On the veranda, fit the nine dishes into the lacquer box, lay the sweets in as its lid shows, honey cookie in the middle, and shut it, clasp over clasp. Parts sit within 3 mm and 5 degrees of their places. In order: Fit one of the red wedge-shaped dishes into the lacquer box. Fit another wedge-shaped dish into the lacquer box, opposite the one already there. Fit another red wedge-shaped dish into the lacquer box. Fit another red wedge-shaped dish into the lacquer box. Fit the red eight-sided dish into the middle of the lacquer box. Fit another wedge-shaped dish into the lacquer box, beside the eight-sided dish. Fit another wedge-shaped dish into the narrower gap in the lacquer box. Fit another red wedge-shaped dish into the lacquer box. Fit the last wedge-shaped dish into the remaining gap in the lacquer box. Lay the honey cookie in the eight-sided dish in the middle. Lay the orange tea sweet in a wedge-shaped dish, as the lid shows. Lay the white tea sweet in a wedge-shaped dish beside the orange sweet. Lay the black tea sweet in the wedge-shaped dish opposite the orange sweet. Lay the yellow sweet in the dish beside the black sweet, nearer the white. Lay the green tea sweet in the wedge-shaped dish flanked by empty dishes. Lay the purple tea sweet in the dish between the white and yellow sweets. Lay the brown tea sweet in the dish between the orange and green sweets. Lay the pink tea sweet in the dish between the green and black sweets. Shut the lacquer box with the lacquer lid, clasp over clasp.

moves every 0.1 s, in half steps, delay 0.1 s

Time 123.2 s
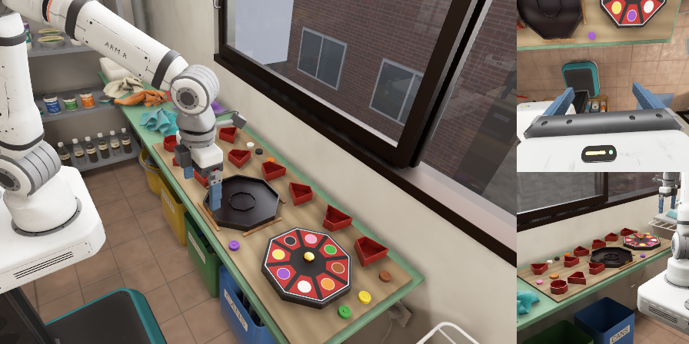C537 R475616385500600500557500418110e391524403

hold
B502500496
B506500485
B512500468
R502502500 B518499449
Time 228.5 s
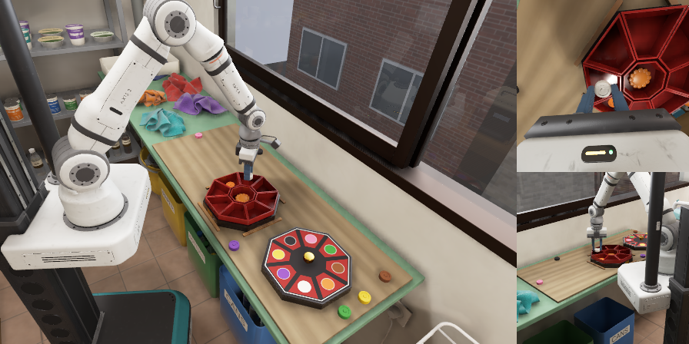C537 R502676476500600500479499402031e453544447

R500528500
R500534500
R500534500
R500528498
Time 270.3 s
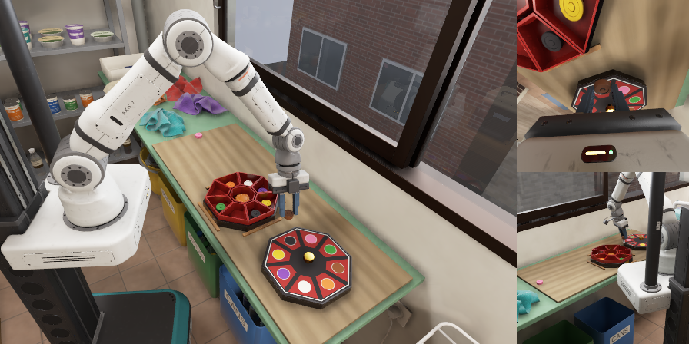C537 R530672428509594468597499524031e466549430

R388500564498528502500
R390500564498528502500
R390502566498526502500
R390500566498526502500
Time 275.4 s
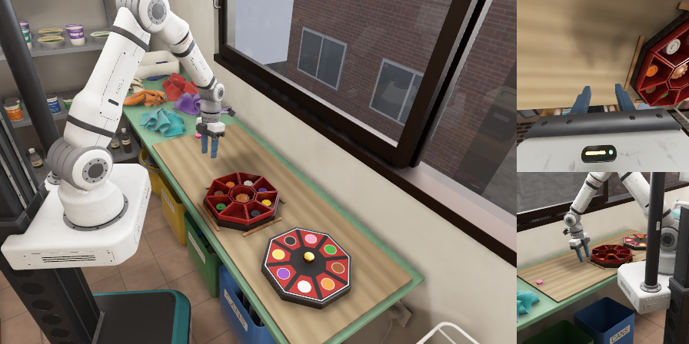C537 R464671502496597477564485425045e434543466

R460500619513554489500
R460502621513552491500
R462502620513552491500
R462506619513554493500
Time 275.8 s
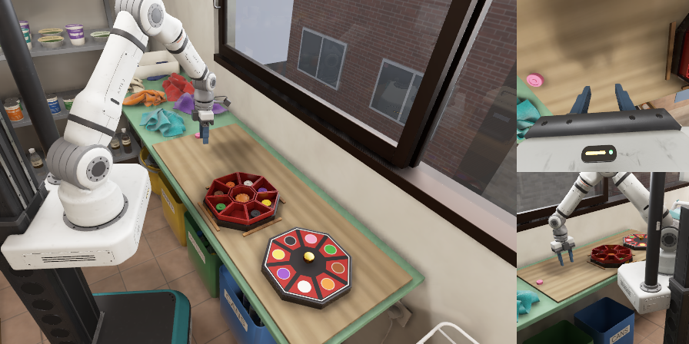C537 R456672527498599486531488406045e429548475

R462512619513554493500
R463524612514550495500
R466534604512546495500
R476534579510536497500
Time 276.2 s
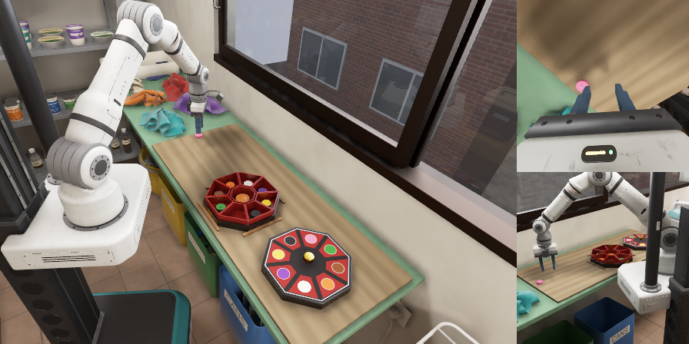C537 R449675551499600495494495400045e425556485

R483530552508524499500
R494518525504512500500
R499510510502504500500
R500504502
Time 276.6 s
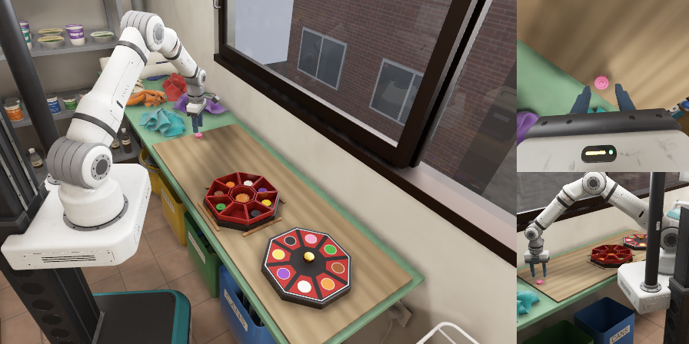C537 R446680561500600499479499402045e423564492

hold
hold
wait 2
R500510500
R500520500
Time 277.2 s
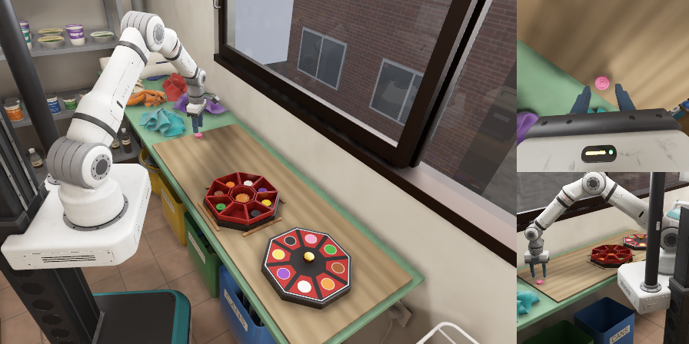C537 R446680561500600499479499402045e423564492

R500532500
R500532500
R500526500
R500518500500500500485
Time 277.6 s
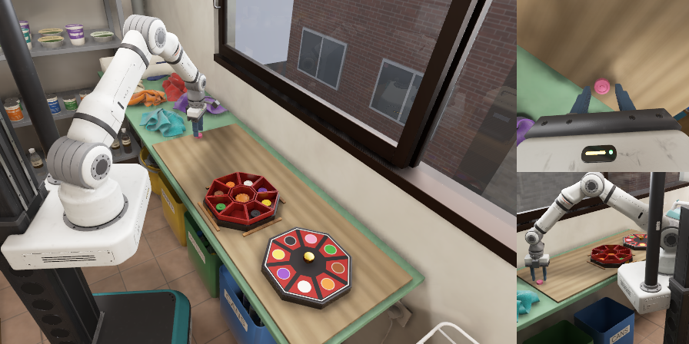C537 R446686561500600499479499402045e424567494

hold
R500504500
hold
hold
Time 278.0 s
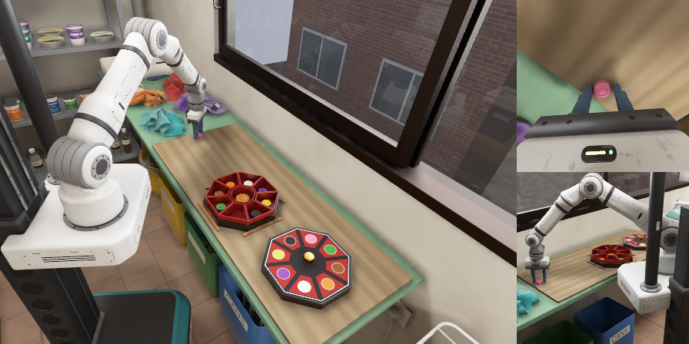C537 R446688561500600499479499402037e424568495

hold
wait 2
R502484496
R505466487
R516440460
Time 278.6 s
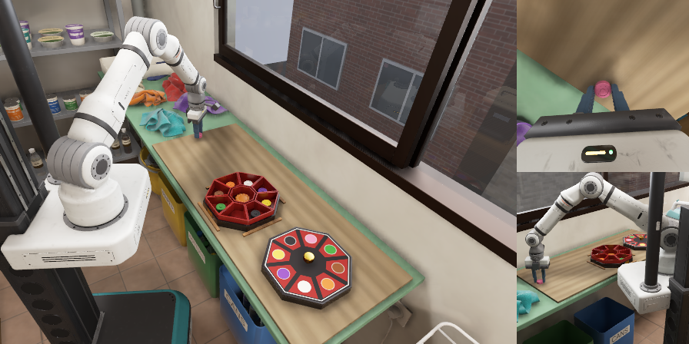C537 R446687560500600499479499402032e424568495

R527426433
R539432406
R543452389
R548476380
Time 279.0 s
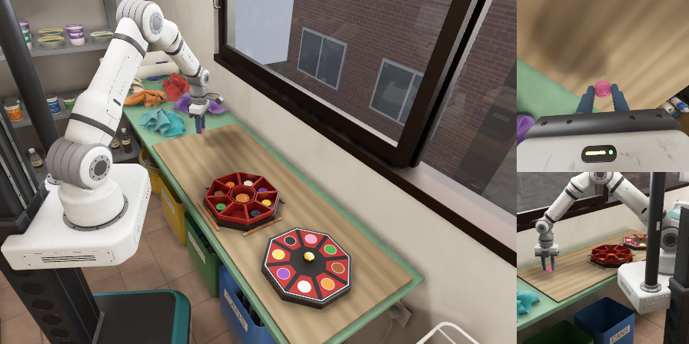C537 R452674545500600500479500402032e425555484

R548490378
R548498378
R548500380
R548500380
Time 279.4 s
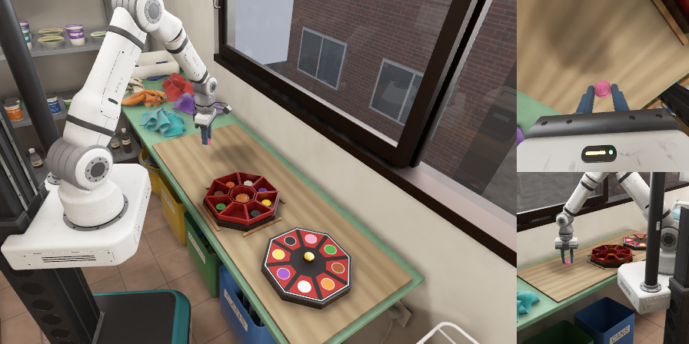C537 R461672520500600500479500402032e429544470

R548500378
R548500378
R548498380
R550498380
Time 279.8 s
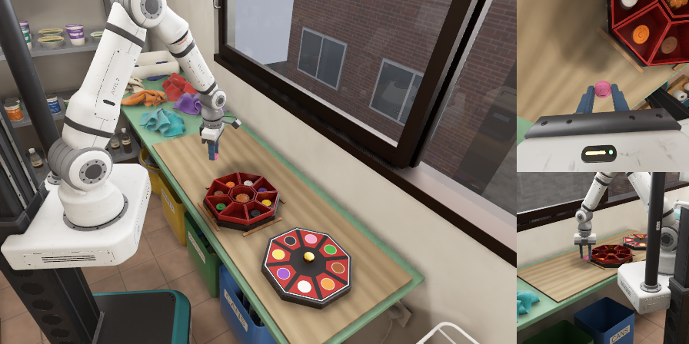C537 R470672495500600500479500402032e434538457

R550500380
R548500378
R548500380
R550500380
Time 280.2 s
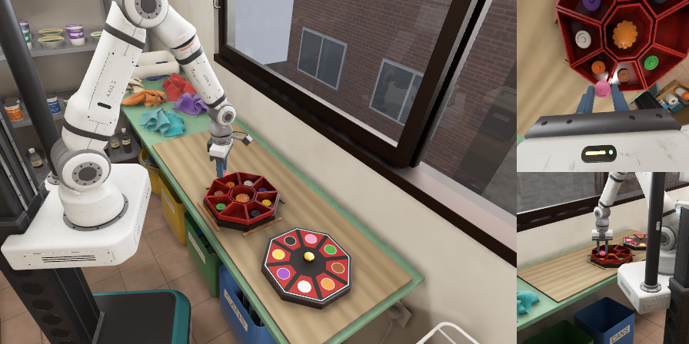C537 R480672470499600500479500402032e439535444

R550502380
R546506385
R543512393
R534518416
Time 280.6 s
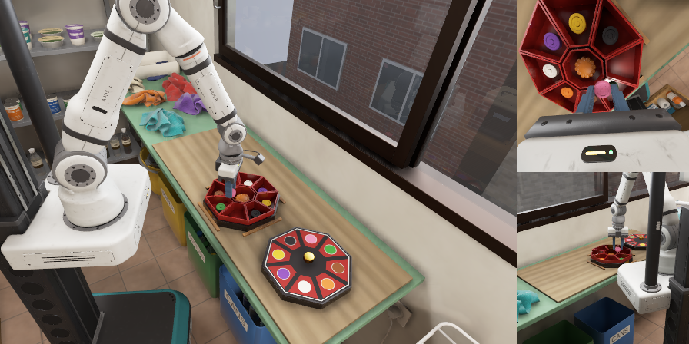C537 R489672446499600500479500402032e444534432

R524518443
R515514472
R507508491
hold
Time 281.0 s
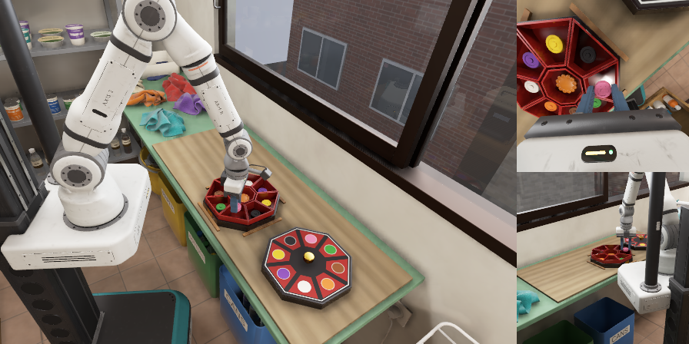C537 R493676436499600500479500402032e449536426

R500500500
hold
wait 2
R500508500
R500516500
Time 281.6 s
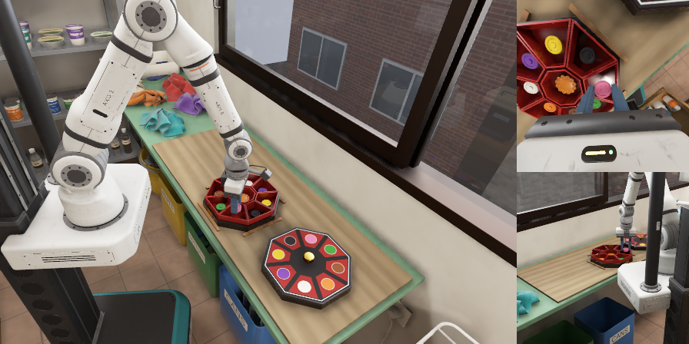C537 R493676436500600499479499402032e450536426

R500528500
R500534500
R498534500
R500528500
